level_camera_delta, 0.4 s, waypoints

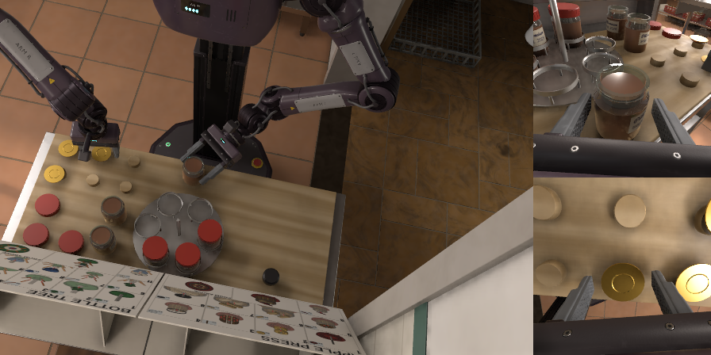R -274 1309 674, 0 100 0, -100 0 -1, 68. L -26 1299 633, -72 34 -61, -65 0 76, 72. Base. Camera 2227, 12 90 43, 99 -13 0

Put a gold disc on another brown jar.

R500500500500500500468 L500500500500501501472 B500500500
